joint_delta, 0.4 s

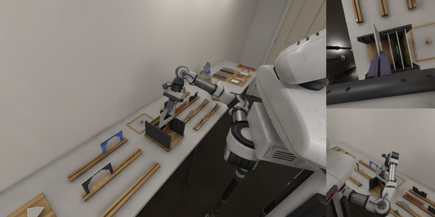R joints 99 86 -65 110 -63 98 -48, 582 -245 219, 18 40 -90, 91 -42 0, 2. Torso joints 635. Base. Camera 444 440 753, 19 -78 -60, -96 -26 3

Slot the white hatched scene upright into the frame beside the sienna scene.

R503494495501494499494498 B500500500
